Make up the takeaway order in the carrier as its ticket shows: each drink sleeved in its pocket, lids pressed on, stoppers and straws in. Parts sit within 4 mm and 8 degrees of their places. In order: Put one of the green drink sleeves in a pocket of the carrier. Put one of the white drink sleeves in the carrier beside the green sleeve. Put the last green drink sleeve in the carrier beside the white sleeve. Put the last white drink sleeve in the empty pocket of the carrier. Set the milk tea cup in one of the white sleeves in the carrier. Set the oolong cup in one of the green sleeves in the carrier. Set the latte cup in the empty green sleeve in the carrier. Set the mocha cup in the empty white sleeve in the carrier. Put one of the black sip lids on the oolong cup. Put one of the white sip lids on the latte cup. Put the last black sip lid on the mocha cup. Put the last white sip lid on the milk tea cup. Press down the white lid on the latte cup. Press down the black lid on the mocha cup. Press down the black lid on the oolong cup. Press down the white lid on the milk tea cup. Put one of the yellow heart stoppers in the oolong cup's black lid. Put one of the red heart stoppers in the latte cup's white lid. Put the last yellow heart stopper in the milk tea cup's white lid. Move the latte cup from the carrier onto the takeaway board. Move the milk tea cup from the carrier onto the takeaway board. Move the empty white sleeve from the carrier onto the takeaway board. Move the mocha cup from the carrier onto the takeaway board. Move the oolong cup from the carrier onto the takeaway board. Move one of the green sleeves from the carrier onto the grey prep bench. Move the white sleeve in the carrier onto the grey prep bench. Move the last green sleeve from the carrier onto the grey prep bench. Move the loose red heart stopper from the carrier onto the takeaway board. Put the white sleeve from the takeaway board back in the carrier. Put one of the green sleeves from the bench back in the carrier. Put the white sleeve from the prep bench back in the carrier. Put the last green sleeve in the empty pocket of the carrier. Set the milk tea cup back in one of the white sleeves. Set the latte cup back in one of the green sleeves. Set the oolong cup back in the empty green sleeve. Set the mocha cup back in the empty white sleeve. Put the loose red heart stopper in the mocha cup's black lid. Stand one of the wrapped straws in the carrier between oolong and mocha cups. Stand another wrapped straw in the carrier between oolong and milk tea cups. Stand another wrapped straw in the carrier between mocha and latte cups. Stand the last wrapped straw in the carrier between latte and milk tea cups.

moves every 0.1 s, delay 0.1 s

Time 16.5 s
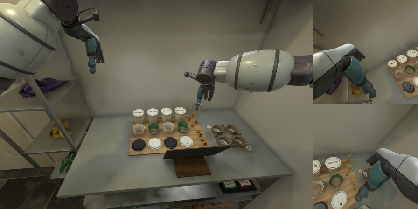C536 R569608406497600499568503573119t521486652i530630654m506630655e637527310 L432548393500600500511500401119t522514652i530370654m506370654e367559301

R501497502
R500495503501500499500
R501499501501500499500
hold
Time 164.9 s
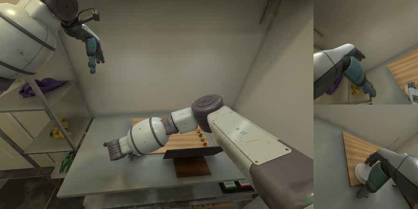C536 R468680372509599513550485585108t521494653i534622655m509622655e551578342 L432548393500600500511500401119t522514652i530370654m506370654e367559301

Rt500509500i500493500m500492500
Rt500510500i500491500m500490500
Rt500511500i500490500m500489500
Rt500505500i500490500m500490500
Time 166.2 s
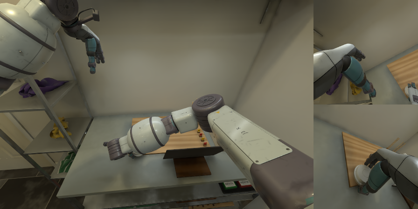C536 R468678372509599513551485585085t521507654i533612655m509611654e552577342 L432548393500600500511500401119t522514652i530370654m506370654e367559301

R515480502e516485504
R529476504e530481504
R542478504500501500500e541480501
R551482505e547481498
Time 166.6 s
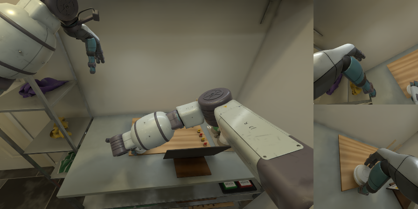C536 R474670373509599513550485585085t521506653i534612655m509611654e559570344 L432548393500600500511500401119t522514652i530370654m506370654e368559301

R554487505e550483496
R554491506499501500500e550485493
R554492506e550486490
R555490506500501499500e549484487
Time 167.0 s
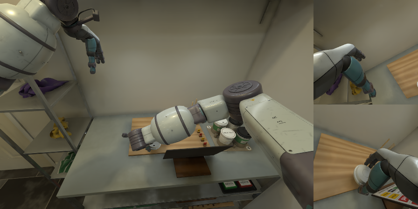C536 R497664375508599513551485584085t521506653i534612655m509611654e580563342 L432548393500600500511500401119t522514652i530370654m506370654e367559301

R555492505e548486485
R555491506500501500500e548486482
R555492505e548486479
R555491506500502500500e546486477
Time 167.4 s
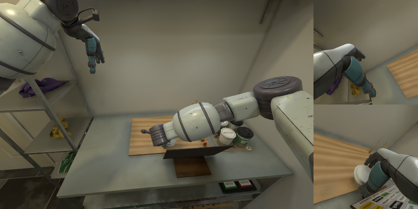C536 R521660378509599513552484584085t521506653i534612655m509611654e602556335 L432548393500600500511500401119t522514652i530370654m506370654e367559301

R554492505e545487475
R554492506e544488472
R555491506e543489470
R554491506500501500500
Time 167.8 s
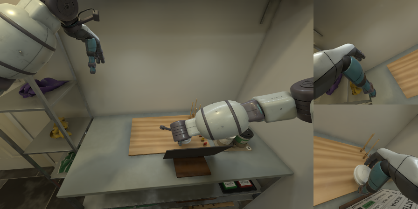C536 R545657380509599513553484583085t521506653i534612655m509611654e623551324 L432548393500600500511500401119t522514652i530370654m506370654e367559301

R554492505e544504461
R555490506501501500500e542504458
R556491505e536498460
R554492505500501500500e531495463
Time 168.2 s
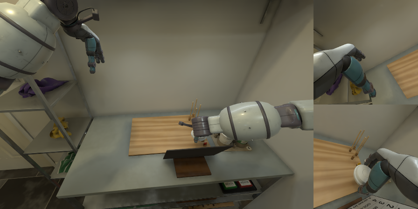C536 R569652383509599513554484582085t521506653i534612655m509611654e641550307 L432547393500600500511500401119t522514652i530370654m506370654e367559301

R554492506500501500500e528495463
R554492507e526496463
R554492506501501500500e523497464
R554493505e520499466
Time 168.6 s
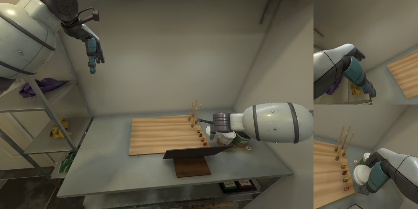C536 R593649386510599512555484582085t521506653i534612655m509611654e654548291 L432548393500600500511500401119t522514652i530370654m506370654e367559301

R548495505501501500500e516503470
R540501504e512508476
R526507503e506507487
R513510502e502506495
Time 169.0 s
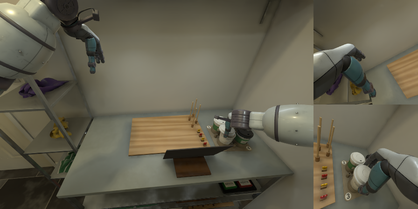C536 R614647388509599513556484581085t521506653i534612655m509611654e661549278 L432547393500600500511500401119t522514652i530370654m506370654e367559301

R503506502
hold
hold
R500499500
